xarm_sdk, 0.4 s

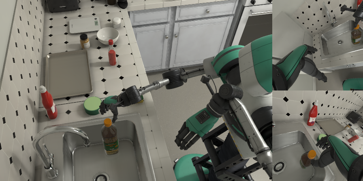R 627 -160 140, 21 15 -97, 59 -80 0, 55, tips 15 11 125, 21 81 125, 4 82 125, -12 82 122, -27 83 109. L 342 120 337, 0 0 -100, -96 -29 1, 96, tips 15 12 123, 21 -106 124, 4 -106 125, -13 -107 122, -28 -104 102. Camera 628 577 1170, -12 -64 -76, -98 19 -1
right.set_servo_cartesian([627.0, -160.4, 139.7, 179.8, -15.1, 36.5])
right.set_gripper_position(490)
right.move_thumb(15.3, 11.3, 124.7)
right.move_index(21.4, 81.0, 125.2)
right.move_middle(3.6, 82.2, 125.2)
right.move_ring(-12.4, 82.3, 121.9)
right.move_little(-27.0, 82.8, 109.4)
left.set_servo_cartesian([341.8, 120.5, 337.0, 179.7, -0.2, -73.3])
left.set_gripper_position(850)
left.move_thumb(15.0, 12.0, 123.1)
left.move_index(21.1, -105.7, 124.2)
left.move_middle(4.0, -106.2, 125.3)
left.move_ring(-12.6, -106.9, 121.5)
left.move_little(-28.2, -104.4, 102.2)

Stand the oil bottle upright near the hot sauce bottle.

right.set_servo_cartesian([634.4, -153.3, 101.4, 179.7, -15.2, 36.5])
right.set_gripper_position(440)
right.move_thumb(15.3, 13.2, 124.2)
right.move_index(21.3, 80.7, 125.2)
right.move_middle(3.6, 80.4, 125.2)
right.move_ring(-12.4, 81.4, 121.8)
right.move_little(-27.1, 82.5, 109.3)
left.set_servo_cartesian([341.7, 120.3, 337.0, 179.7, -0.2, -73.3])
